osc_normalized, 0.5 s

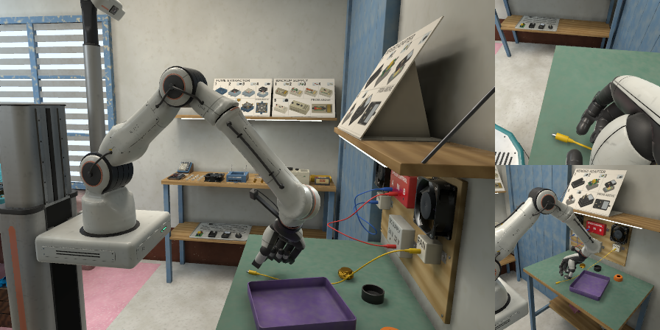R 521 17 831, -48 -1 -88, 27 95 -16, 12, tips 24 43 155, 25 91 157, 8 62 105, -14 58 93, -30 55 85. Base. Camera 606 -910 1297, -13 98 -18, 99 14 1

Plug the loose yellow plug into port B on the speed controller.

[-0.059, 0.074, -0.063, -0.001, 0.001, 0.007, 0.82, 0.000, 0.000, 0.000, 0.000, 0.000, 0.000, 0.000, 0.000, 0.000, 0.000, 0.000, 0.000, 0.000, 0.000, 0.000, 0.000, 0.000, 0.000]
